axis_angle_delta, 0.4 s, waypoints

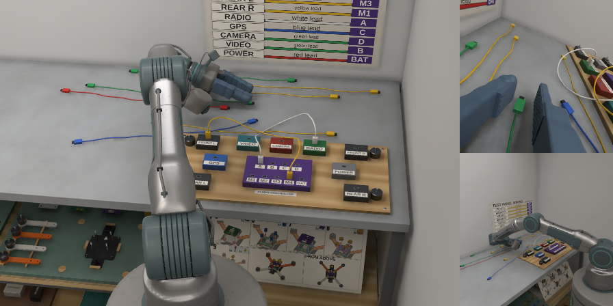R 647 -304 814, -44 -82 -36, -90 43 10, 28. Base. Camera -881 94 1964, 74 -17 -65, -24 -97 -3

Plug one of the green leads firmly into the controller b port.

position: 0.2 -0.3 -0.2; gripper: 2.5
base: 0.0 0.0 0.0
